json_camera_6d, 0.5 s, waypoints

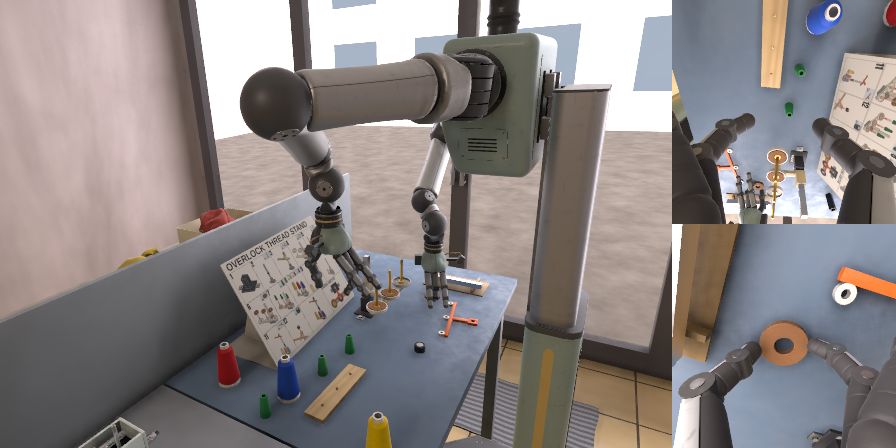R 310 219 1405, 4 94 33, -3 33 -94, 44, tips 0 -31 145, 23 100 131, 0 30 146, -23 100 131. L -7 138 989, 5 94 33, -85 -13 50, 56, tips 0 37 145, 23 -102 129, 0 -36 147, -23 -102 129. Base. Camera 701, -5 -94 -33
{"right": {"position": [0.310, 0.219, 1.405], "rotation": [0.999, -0.031, -0.041, -0.028, 0.328, -0.944], "gripper": 0.044, "thumb": [0.000, -0.031, 0.145], "index": [0.023, 0.100, 0.131], "middle": [0.000, 0.030, 0.146], "ring": [-0.023, 0.100, 0.131]}, "left": {"position": [-0.007, 0.138, 0.989], "rotation": [-0.517, 0.309, -0.799, -0.854, -0.128, 0.504], "gripper": 0.056, "thumb": [0.000, 0.037, 0.145], "index": [0.023, -0.102, 0.129], "middle": [0.000, -0.036, 0.147], "ring": [-0.023, -0.102, 0.129]}, "base": [0.000, 0.000, 0.000]}

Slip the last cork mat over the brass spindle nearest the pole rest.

{"right": {"position": [0.308, 0.182, 1.392], "rotation": [0.999, -0.044, -0.031, -0.015, 0.332, -0.943], "gripper": 0.016, "thumb": [0.000, -0.005, 0.136], "index": [0.023, 0.088, 0.140], "middle": [0.000, -0.007, 0.132], "ring": [-0.023, 0.088, 0.140]}, "left": {"position": [-0.007, 0.138, 0.990], "rotation": [-0.522, 0.302, -0.797, -0.851, -0.129, 0.509], "gripper": 0.056, "thumb": [0.000, 0.038, 0.144], "index": [0.023, -0.103, 0.129], "middle": [0.000, -0.036, 0.147], "ring": [-0.023, -0.102, 0.130]}, "base": [-0.001, 0.000, 0.000]}
